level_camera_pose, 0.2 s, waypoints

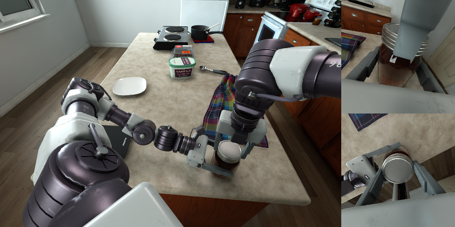R 184 419 281, 0 100 0, 93 0 -38, 72. L 196 474 277, 94 17 -29, -30 1 -95, 82. Camera 1453, 0 68 73, 100 0 0
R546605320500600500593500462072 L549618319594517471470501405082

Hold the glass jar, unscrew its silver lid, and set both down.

R546604320500600500599500512063 L549618319594517470470501405072
